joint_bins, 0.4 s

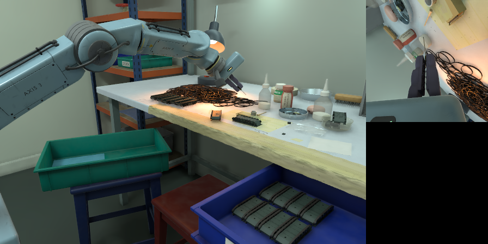R joints 13 56 19 45 -64 51 -43, 857 -151 844, 62 -39 -68, -47 51 -72, 3. Torso joints 285. Base. Camera 146 -683 1016, 63 71 -32, 75 -67 -2

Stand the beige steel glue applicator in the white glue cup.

141 129 133 124 150 121 184 0 128 128 128 128
